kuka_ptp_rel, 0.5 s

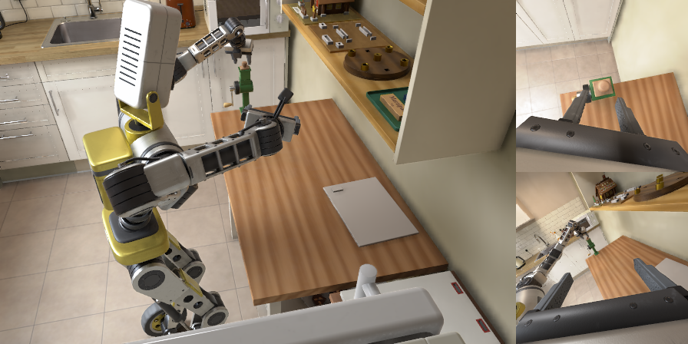R joints 37 139 -21 125 24 51 -66, 323 -225 1292, 50 81 -30, 80 -56 -20, 110. L joints 84 50 -53 56 -136 94 46, 584 538 1087, 31 39 -87, 78 -62 0, 50. Torso joints 412. Base. Camera -121 -1063 1854, 34 71 -62, 89 -45 -2

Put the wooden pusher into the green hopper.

R: PTP_REL {A1 -0.08, A2 -0.02, A3 0.07, A4 -0.02, A5 0.01, A6 -0.04, A7 0.01}
L: PTP_REL {A1 -1.01, A2 5.61, A3 2.37, A4 19.39, A5 3.99, A6 12.03, A7 8.91}
